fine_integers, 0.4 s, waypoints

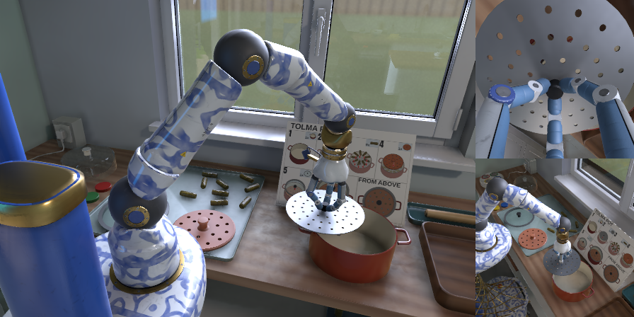R 386 -352 169, 1 1 -100, 39 -92 -1, 13, tips 0 -15 146, 13 7 146, -11 6 145. Base. Camera -427 -357 702, 85 27 -45, 30 -95 1
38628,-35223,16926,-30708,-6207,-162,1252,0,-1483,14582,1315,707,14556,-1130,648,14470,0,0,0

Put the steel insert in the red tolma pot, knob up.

40191,-42939,15556,-30439,-5922,-557,0,100,-288,13985,-54,-225,13664,-1,-32,13851,-1,-2,0
